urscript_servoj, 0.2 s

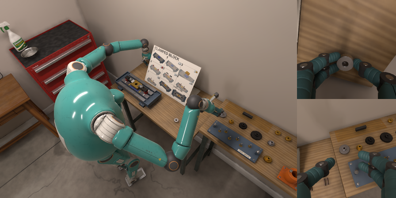R joints 38 52 4 111 41 -92 117, 564 -391 230, 69 -6 -72, -9 -100 0, 41, tips 0 -30 145, 12 29 146, -12 29 147. L joints 74 51 -67 51 83 -74 -47, 610 371 20, 8 2 -100, -47 88 -1, 21, tips 0 19 145, 12 -19 146, -12 -19 146. Torso joints 475. Base. Camera 5 -710 1066, 28 56 -78, 82 -56 -11
servoj([0.6616, 0.9006, 0.0708, 1.9387, 0.7095, -1.6071, 2.0385]) # right
rq_move(171) # right
set_thumb([0.000, -0.030, 0.145]) # right
set_index([0.012, 0.029, 0.146]) # right
set_middle([-0.012, 0.029, 0.147]) # right
servoj([1.2947, 0.8890, -1.1731, 0.8818, 1.4453, -1.2943, -0.8262]) # left
rq_move(213) # left
set_thumb([0.000, 0.019, 0.145]) # left
set_index([0.012, -0.019, 0.146]) # left
set_middle([-0.012, -0.019, 0.146]) # left
set_torso([0.475])
set_base([0.000, 0.000, 0.0000])

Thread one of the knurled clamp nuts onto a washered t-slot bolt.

servoj([0.6608, 0.9007, 0.0710, 1.9405, 0.7094, -1.6079, 2.0393]) # right
rq_move(170) # right
set_thumb([0.000, -0.031, 0.145]) # right
servoj([1.3009, 0.9581, -1.1614, 1.0076, 1.4423, -1.3358, -0.7146]) # left
rq_move(243) # left
set_thumb([0.000, 0.004, 0.140]) # left
set_index([0.012, -0.007, 0.142]) # left
set_middle([-0.012, -0.007, 0.142]) # left
